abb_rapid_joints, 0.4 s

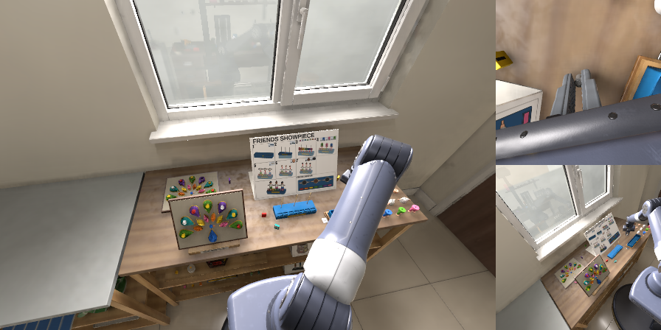R joints 45 69 58 -4 44 18, 492 -443 26, 9 -15 -98, -87 -49 0, 12. Torso joints 497. Base. Camera 21 138 785, 69 -12 -71, -17 -98 0
MoveAbsJ [44.8,68.9,57.6,-3.9,43.9,18.4], vmax, fine, tool0;
g_MoveTo 11.6;
Set_torso [497.0];
Set_base [0.0,0.0,0.0];

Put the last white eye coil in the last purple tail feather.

MoveAbsJ [44.4,66.7,58.7,-3.9,45.0,18.7], vmax, fine, tool0;
g_MoveTo 7.4;
Set_base [-0.1,0.2,0.0];
